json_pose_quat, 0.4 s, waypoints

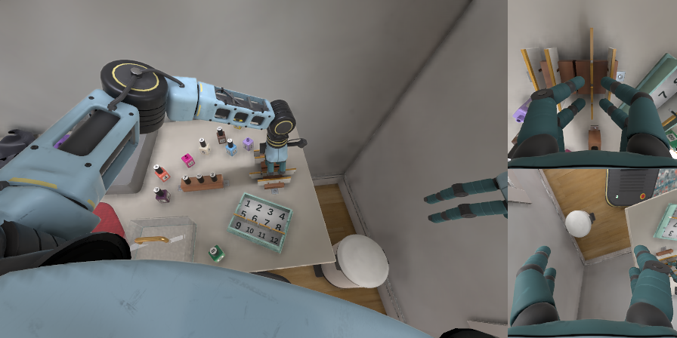R 321 -365 295, 0 0 -100, 0 100 0, 112, tips 19 -66 131, 19 66 131, -19 66 131, -19 -66 131. L 487 16 74, -1 0 -100, -95 -32 1, 21, tips 19 19 130, 19 -19 131, -19 -18 131, -19 19 131. Base. Camera 120 -14 645, 51 14 -85, 23 -97 -2
{"right": {"position": [0.321, -0.365, 0.295], "rotation": [0.001, 0.001, -1.000, -0.001], "gripper": 0.112, "thumb": [0.019, -0.066, 0.131], "index": [0.019, 0.066, 0.131], "middle": [-0.019, 0.066, 0.131], "ring": [-0.019, -0.066, 0.131]}, "left": {"position": [0.487, 0.016, 0.074], "rotation": [0.002, 0.814, -0.581, -0.004], "gripper": 0.021, "thumb": [0.019, 0.019, 0.130], "index": [0.019, -0.019, 0.131], "middle": [-0.019, -0.018, 0.131], "ring": [-0.019, 0.019, 0.131]}, "base": [0.000, 0.000, 0.000]}

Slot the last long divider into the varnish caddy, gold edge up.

{"right": {"rotation": [0.000, 0.001, -1.000, -0.001]}, "left": {"position": [0.487, 0.016, 0.071], "rotation": [0.000, 0.816, -0.579, 0.002], "index": [0.019, -0.018, 0.131], "ring": [-0.019, 0.018, 0.131]}, "base": [0.000, 0.000, -0.001]}
